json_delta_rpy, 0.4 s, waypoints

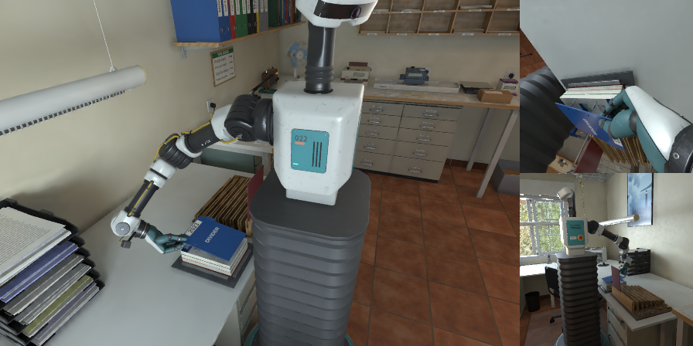R 43 -454 115, -52 85 -2, 7 1 -100, 0, tips 16 40 124, 21 53 125, 4 51 124, -13 48 120, -26 53 107. Base. Camera 679 103 864, -80 -31 -51, -34 94 -4

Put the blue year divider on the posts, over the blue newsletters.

{"arm": {"position": {"x": -0.6, "y": -0.7, "z": -12.4}, "rotation": {"roll": -1.2, "pitch": -1.4, "yaw": 0.1}, "thumb": {"thumb_x": 0.7, "thumb_y": 31.6, "thumb_z": -16.3}, "index": {"index_x": -1.5, "index_y": -21.0, "index_z": -10.8}, "middle": {"middle_x": 0.3, "middle_y": -7.0, "middle_z": -3.1}, "ring": {"ring_x": 0.8, "ring_y": -2.8, "ring_z": -0.4}, "little": {"little_x": 0.2, "little_y": 0.8, "little_z": -0.1}}}
